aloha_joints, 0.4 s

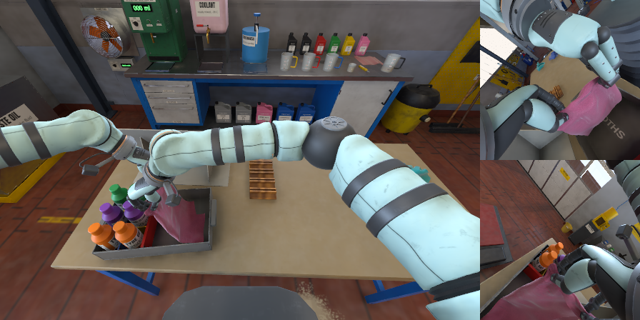R joints 91 7 -78 84 102 -56 13, 320 227 1084, 0 0 -100, -9 100 0, 0, tips 15 37 101, 17 51 105, 4 48 104. L joints 68 80 -75 107 139 -60 -42, 414 237 1078, 0 0 -100, -8 100 0, 0, tips 15 -39 101, 17 -50 106, 3 -49 105. Torso joints 372. Base. Head 0 45. Camera 86 3 1504, 69 0 -72, 0 -100 0
[1.194, 1.400, -1.316, 1.875, 2.426, -1.049, -0.732, 0.00, 0.015, -0.039, 0.101, 0.017, -0.050, 0.106, 0.003, -0.049, 0.105, 1.583, 0.129, -1.366, 1.470, 1.784, -0.969, 0.234, 0.00, 0.015, 0.037, 0.101, 0.017, 0.051, 0.105, 0.004, 0.048, 0.104, 0.372, 0.000, 0.000, 0.000, 0.001, 0.785]

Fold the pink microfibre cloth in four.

[1.313, 1.355, -1.325, 1.906, 2.415, -1.071, -0.577, 0.00, 0.018, -0.064, 0.085, 0.016, -0.024, 0.092, 0.004, -0.037, 0.099, 1.611, 0.274, -1.328, 1.623, 1.847, -1.015, 0.269, 0.00, 0.018, 0.063, 0.085, 0.017, 0.026, 0.093, 0.004, 0.037, 0.099, 0.375, 0.000, 0.000, 0.000, 0.001, 0.785]
